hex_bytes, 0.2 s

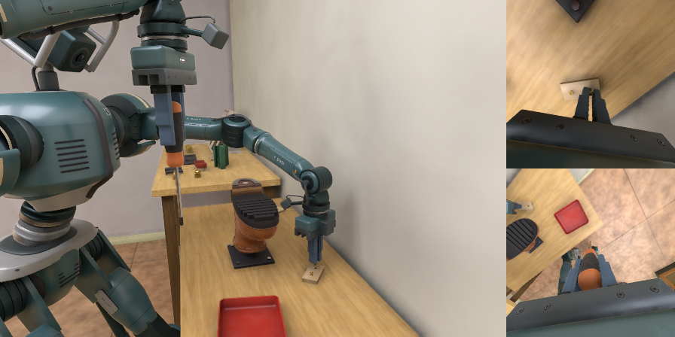R -122 61 493, 0 100 1, -20 1 -98, 27. L 147 427 783, 0 100 1, 74 0 68, 8. Base. Camera 469, -1 23 97, 100 3 0

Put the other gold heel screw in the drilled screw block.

800800800800800800FFF7DC7FC837800800800EF6800800800
